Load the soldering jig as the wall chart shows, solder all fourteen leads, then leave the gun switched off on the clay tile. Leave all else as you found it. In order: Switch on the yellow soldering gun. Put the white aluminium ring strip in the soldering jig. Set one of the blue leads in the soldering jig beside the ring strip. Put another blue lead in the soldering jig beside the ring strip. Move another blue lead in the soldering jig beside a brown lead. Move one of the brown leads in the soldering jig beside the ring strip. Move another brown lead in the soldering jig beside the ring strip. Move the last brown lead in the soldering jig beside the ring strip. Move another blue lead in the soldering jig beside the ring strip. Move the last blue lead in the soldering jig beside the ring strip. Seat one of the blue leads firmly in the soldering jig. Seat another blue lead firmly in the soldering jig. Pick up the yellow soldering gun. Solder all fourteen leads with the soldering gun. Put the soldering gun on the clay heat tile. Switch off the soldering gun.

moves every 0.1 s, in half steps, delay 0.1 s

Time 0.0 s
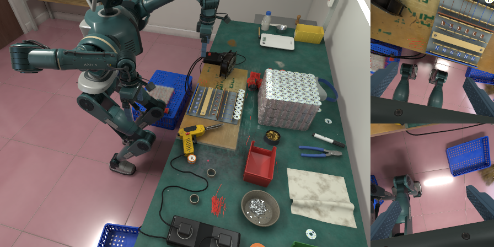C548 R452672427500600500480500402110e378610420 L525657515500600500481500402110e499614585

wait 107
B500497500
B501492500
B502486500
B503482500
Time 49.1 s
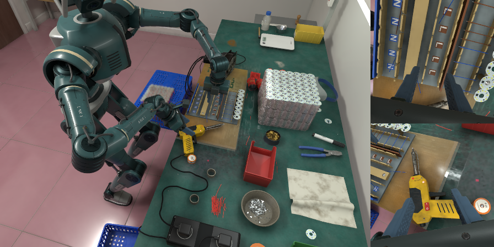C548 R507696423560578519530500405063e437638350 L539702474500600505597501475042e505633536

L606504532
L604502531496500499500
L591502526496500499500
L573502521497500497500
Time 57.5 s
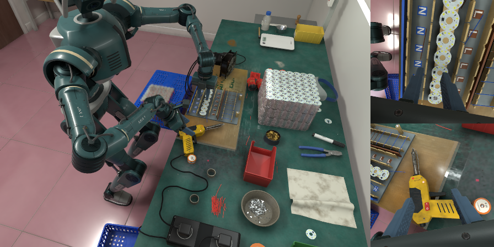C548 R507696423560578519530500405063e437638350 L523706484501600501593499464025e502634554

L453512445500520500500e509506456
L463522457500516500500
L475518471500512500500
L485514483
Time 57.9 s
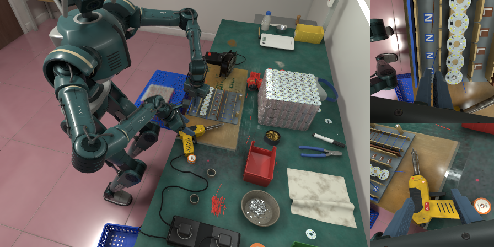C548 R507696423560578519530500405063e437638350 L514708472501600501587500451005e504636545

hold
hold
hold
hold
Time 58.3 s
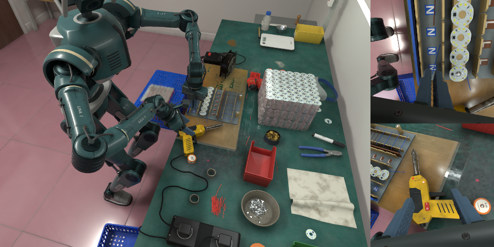C548 R507696423560578519530500405063e437638350 L513710471501600501587500450005e504637543

hold
hold
hold
hold
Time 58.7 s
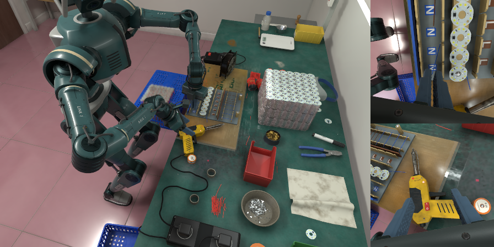C548 R507696423560578519530500405063e437638350 L513710471501600501587500450005e504637543

hold
hold
hold
hold
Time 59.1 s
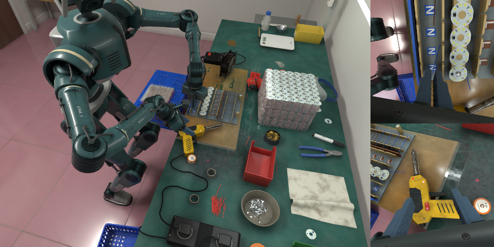C548 R507696423560578519530500405063e437638350 L513710471501600501587500450005e504637543

hold
hold
hold
hold
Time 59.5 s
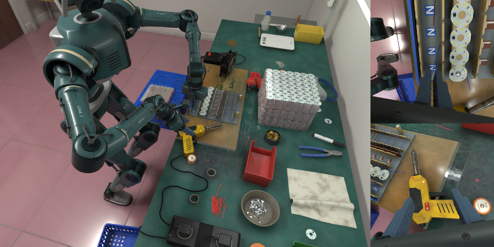C548 R507696423560578519530500405063e437638350 L513710471501600501587500450005e504637543

hold
hold
hold
hold
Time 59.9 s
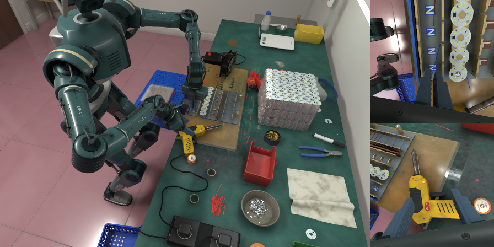C548 R507696423560578519530500405063e437638350 L513710471501600501587500450005e504637543

hold
hold
hold
hold
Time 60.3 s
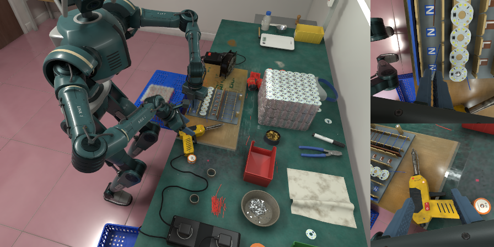C548 R507696423560578519530500405063e437638350 L513710471501600501587500450005e504637543

hold
hold
hold
L501514498
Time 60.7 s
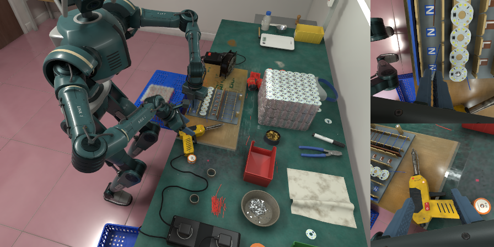C548 R507696423560578519530500405063e437638350 L513710471501600501587500450005e504637543

L501526498500498500500
L501528498
L501522498
L501516498
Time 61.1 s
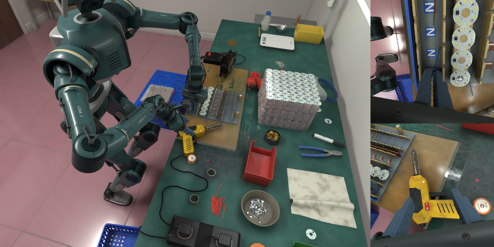C548 R507696423560578519530500405063e437638350 L513714471501600501587500451005e504639542

L500510500
L500506500
hold
L502502501500500500497
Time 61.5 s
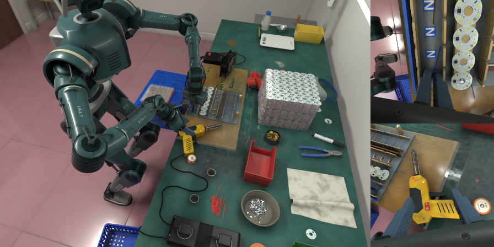C548 R507696423560578519530500405063e437638350 L513716471501600501587500451005e503640542

hold
hold
hold
L500500500
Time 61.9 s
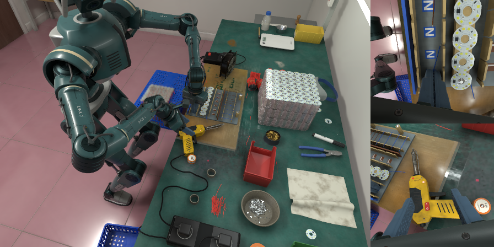C548 R507696423560578519530500405063e437638350 L513716471501600501587500451000e503641542

L500498500
L500492500
L500484500
L500478500
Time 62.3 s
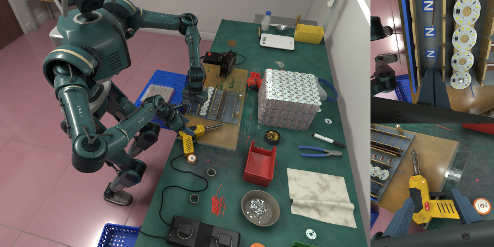C548 R507696423560578519530500405063e437638350 L513715471501600501587500451000e504640542

L500474500
L500474500
L498482499
hold
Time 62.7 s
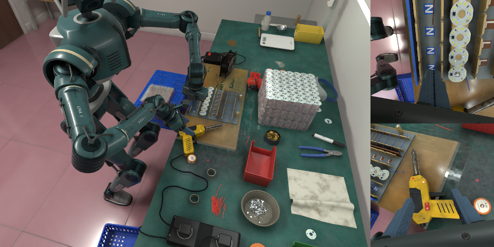C548 R507696423560578519530500405063e437638350 L513710471501600501587499451000e504638543

hold
hold
hold
L501496498500508500500
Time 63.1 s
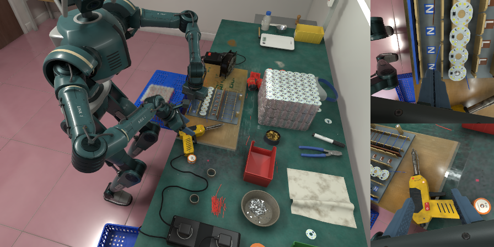C548 R507696423560578519530500405063e437638350 L513710471501600501587500451000e504637543

L499492497499516502500
L499492497499532502500e501490496
L497494497499548504500e501490496
L496496494499560504500
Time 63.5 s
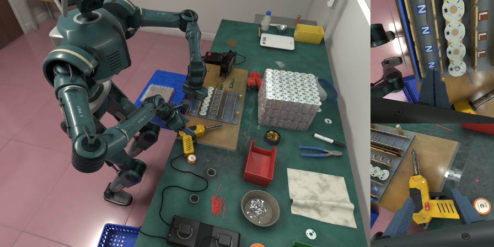C548 R507696423560578519530500405063e437638350 L513708470500600500577500437000e504637542

L496498494499566504500
L495500496499568504500
L495502496499568504500
L496502494499568504500e501496492
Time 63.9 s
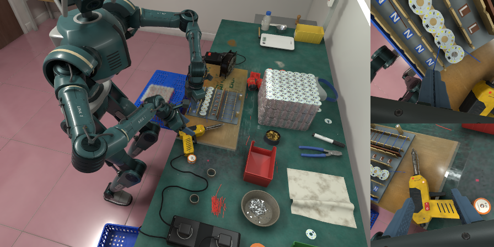C548 R507696423560578519530500405063e437638350 L512708469497600500540502408000e504636541

L496502494499568504500
L496504494499564504500
L495506496499558504500
L497506497499542502500
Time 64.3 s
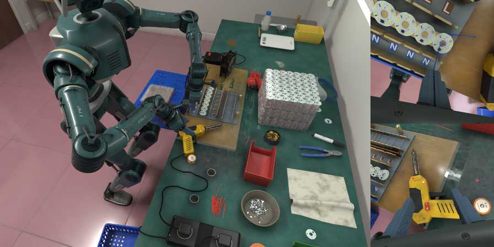C548 R507696423560578519530500405063e437638350 L511709468494600502493501400000e504636539

L498504499499526502500
L500502500500514500500
hold
L500500500500500500500
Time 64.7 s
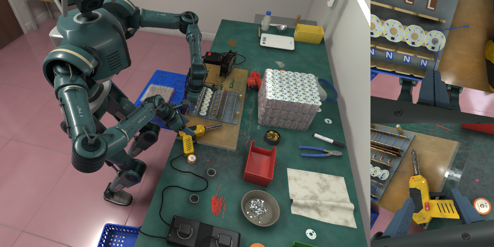C548 R507696423560578519530500405063e437638350 L511709468494600502475501403000e504637539

hold
hold
hold
hold
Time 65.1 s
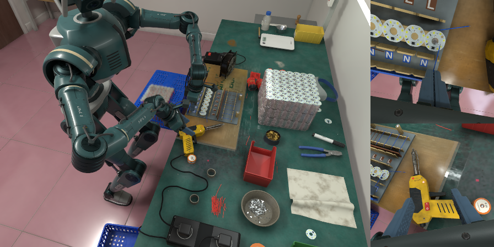C548 R507696423560578519530500405063e437638350 L511709468494600502475501403000e504637539

L500510500
L499518502499500497500
L497518503
Le501498498
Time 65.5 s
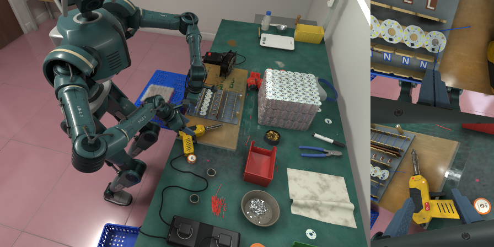C548 R507696423560578519530500405063e437638350 L511712468495600502476500403000e504638539

L497504501
L498502499
hold
L498502499499500502508
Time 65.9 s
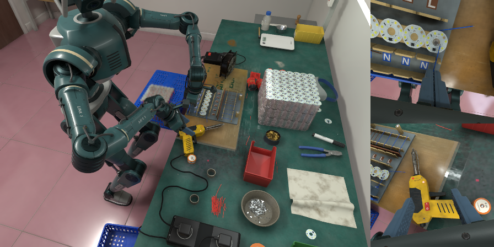C548 R507696423560578519530500405063e437638350 L510712468495600502476500403000e504638539

hold
hold
hold
L499498502
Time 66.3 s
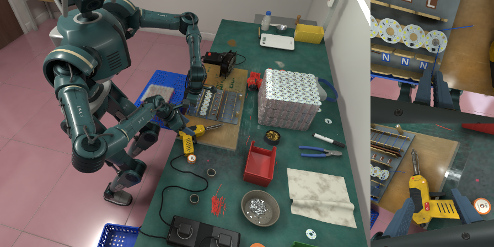C548 R507696423560578519530500405063e437638350 L510713468494600501475500403006e504638539

L500488500500498500500
L501478498500494500500
L507476494501476498500
L515482489503456499500
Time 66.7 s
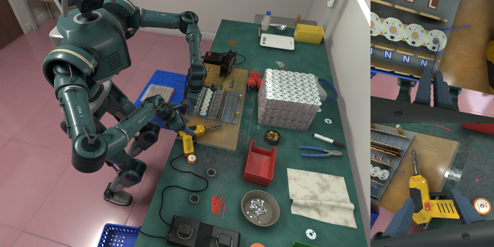C548 R507696423560578519530500405063e437638350 L510710468495600501479500402006e504637539

L519490486503444499500
L521496485501440498500e501498487
L521500485501438498500e501496487
L521500485501436498500
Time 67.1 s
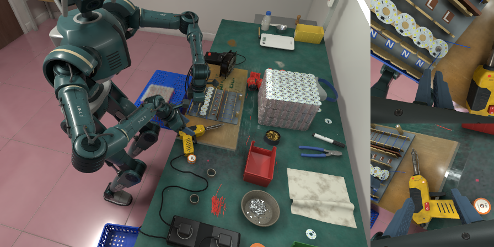C548 R507696423560578519530500405063e437638350 L514708465495600500520501402006e504636537

L521500485501436496500
L521500485501436496500
L520500487501436498500
L522500487501436498500
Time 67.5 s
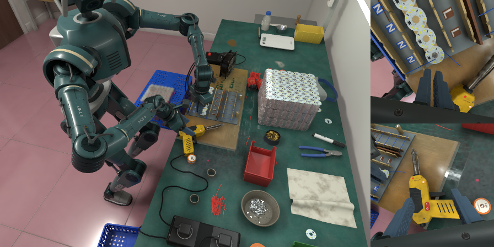C548 R507696423560578519530500405063e437638350 L519708462497600500562501422006e504637534

L521500485501438498500e500500478
L519502484501438498500e501496477
L520504487501436498500
L522504487501436498500
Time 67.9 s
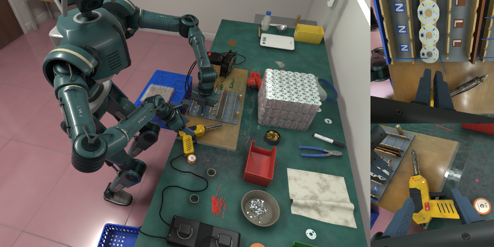C548 R507696423560578519530500405063e437638350 L523708459499600499591501458006e504637530

L522504487503440497500
L518506488503448497500
L512506492501462498500
L508504497498476499500
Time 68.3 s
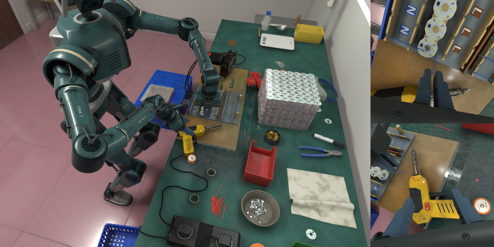C548 R507696423560578519530500405063e437638350 L527709456500600501600500498006e504638526

L503502497498488499500
hold
hold
hold
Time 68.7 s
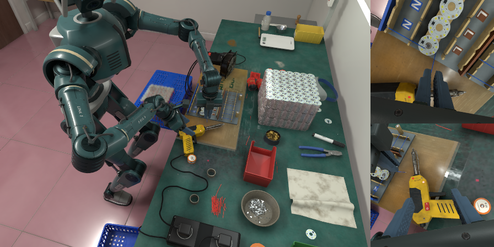C548 R507696423560578519530500405063e437638350 L528710456500600500600500506006e504639525

hold
hold
hold
L500504500502496501500
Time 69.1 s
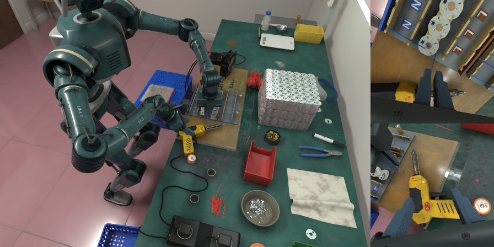C548 R507696423560578519530500405063e437638350 L528710456501600500600499506006e504639525

L501510498502492501500
L501520498
L502526501
L500526500
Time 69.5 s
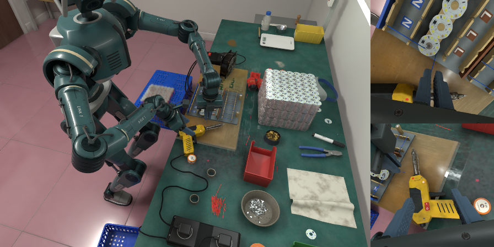C548 R507696423560578519530500405063e437638350 L528713456500600501600500509006e504640524

L500520500
L500514500e499500497
L500510500
hold
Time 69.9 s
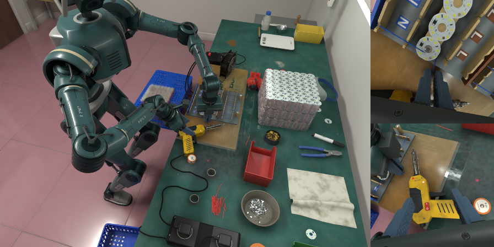C548 R507696423560578519530500405063e437638350 L528717456500600501600500509006e503642523

L498502499500500500497
hold
hold
hold
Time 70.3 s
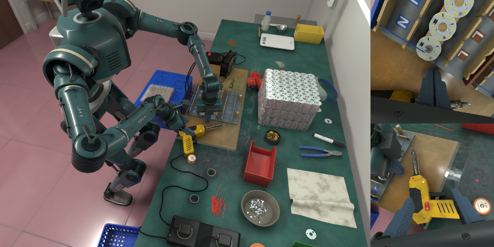C548 R507696423560578519530500405063e437638350 L528717456500600501600500509001e503642523

hold
L500496500
L501494498
L503494488
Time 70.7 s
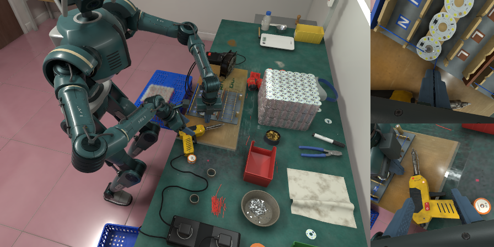C548 R507696423560578519530500405063e437638350 L528716456500600501600500509000e503642523

L502494479
L500490483
L500482494
L502472501
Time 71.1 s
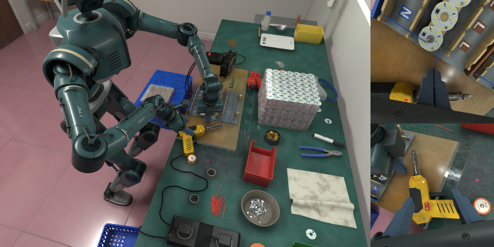C548 R507696423560578519530500405063e437638350 L528715453500600501600500509000e503642520

L501468503
L497474501500506500500
L494484504500514500500
L491490511499530502500
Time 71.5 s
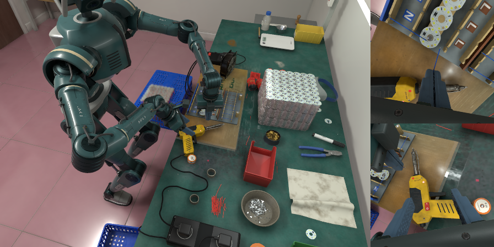C548 R507696423560578519530500405063e437638350 L528709453500600501600500506000e503639521

L487494521499544502500
L486498524499556502500e504492527
L483500526499562502500e503492529
L481500525499564504500e503494531
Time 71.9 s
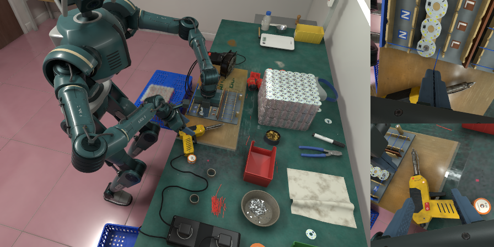C548 R507696423560578519530500405063e437638350 L525708457500600500596500472000e504638526

L483502526497562503500e503498531
L483500526497564503500e501500529
L482500527499564502500e500498526
L482500527499564502500e500496528
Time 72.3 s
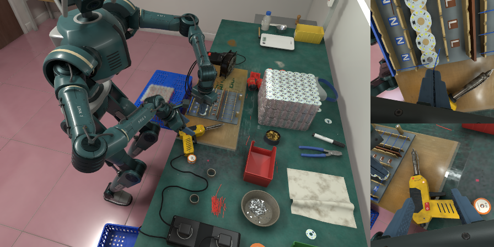C548 R507696423560578519530500405063e437638350 L522708462498600499573501432000e504637533

L482500527499562502500e500494528
L483500526499562504500
L483500526499564504500
L482504527499564502500
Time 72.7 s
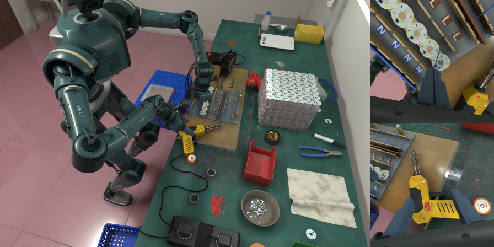C548 R507696423560578519530500405063e437638350 L518708468496600500535501406000e504636539

L482506527499562502500
L483508526499560502500
L485508522499554502500e498496514
L490508515499540502500e498492514
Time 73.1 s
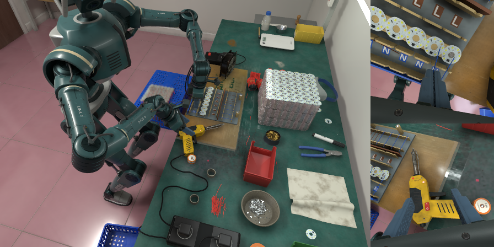C548 R507696423560578519530500405063e437638350 L514709474495600501491501400000e504637544

L494504509499524502500
L496502505
hold
L500500500500500500500
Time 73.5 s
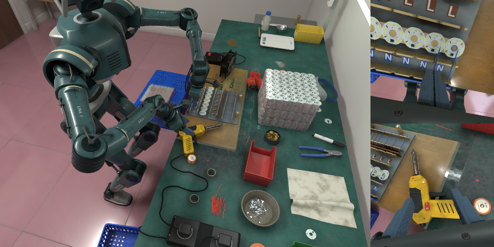C548 R507696423560578519530500405063e437638350 L513710475494600502475500403000e504636545

hold
hold
hold
hold
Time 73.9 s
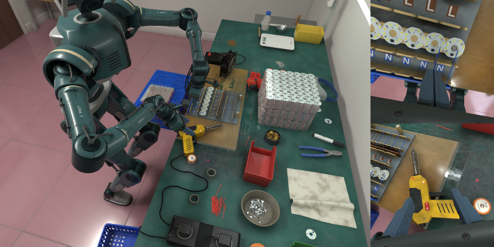C548 R507696423560578519530500405063e437638350 L513710475494600502475500403000e504636546

hold
L499512502
L497520503
L495518502
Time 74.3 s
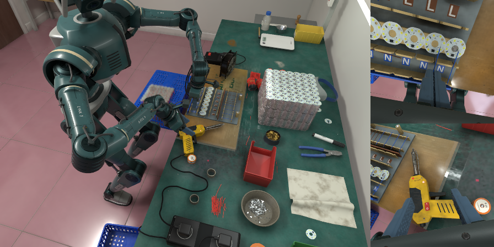C548 R507696423560578519530500405063e437638350 L513712476494600502475500403000e504636546

L496508500
L496510500
hold
L496506500
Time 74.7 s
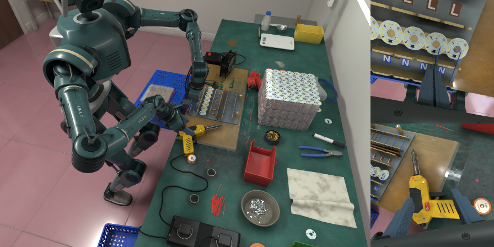C548 R507696423560578519530500405063e437638350 L513713476495600502476500403001e503637546

L496504500500500500507
hold
hold
hold
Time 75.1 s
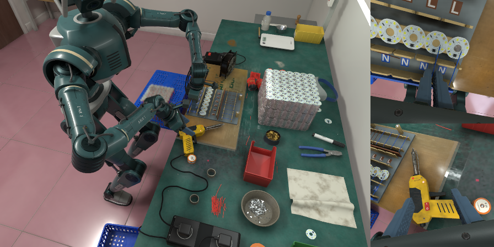C548 R507696423560578519530500405063e437638350 L512713476495600502476500403005e503638546

hold
L500488500
L502476501500506500500
L511474509500522500500
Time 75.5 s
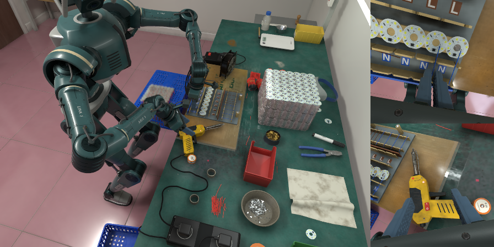C548 R507696423560578519530500405063e437638350 L512712476495600502475500403005e503637546

L525478519498542499500
L537486526498556499500
L540496529498562499500
L540500529498564499500e497490518
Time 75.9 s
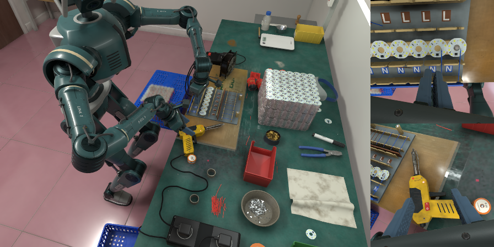C548 R507696423560578519530500405063e437638350 L518708480496600503446500416005e503635549

L539500531498566499500e497492512
L542498530498566499500e497496512
L539500531498566499500e497498514
L539504531498566499500e496500516
